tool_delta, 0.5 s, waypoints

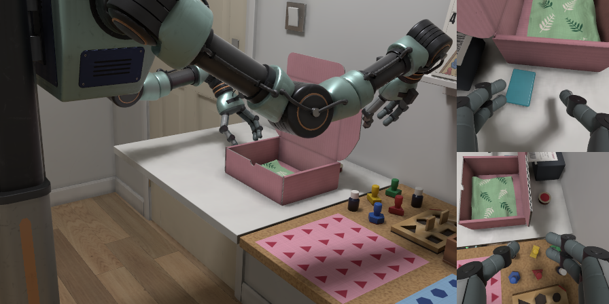R 356 344 1163, -18 84 51, 86 -12 50, 34, tips 0 -27 146, 12 25 146, -12 25 147. L 67 504 1466, 44 78 -44, -76 7 -64, 72, tips 0 45 145, 12 -43 147, -12 -44 146. Base. Camera 561, 1 35 94, 100 -3 0

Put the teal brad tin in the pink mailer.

R499501500501500499501t500500500i500501500m500500500 L482479511506501504501t500500500i500500500m500499500 B501500500
